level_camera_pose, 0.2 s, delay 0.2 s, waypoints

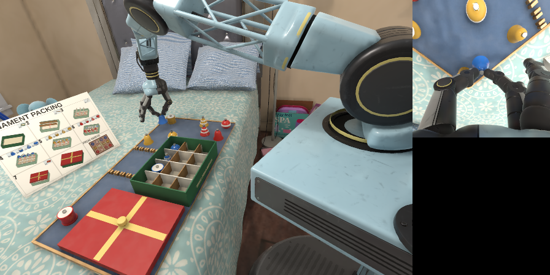R -289 453 995, -3 100 -1, -92 -3 -38, 8, tips 0 -16 175, 30 97 175, 0 15 177, -30 96 176. Base. Camera 570, -6 54 84, 99 12 0
R428613499497600499408497462008t500500500i500500500m500500500r500500500 B500500500

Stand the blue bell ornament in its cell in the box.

R428603484496600498408496462000t500503499i500504498m500495498r500505498 B499500500
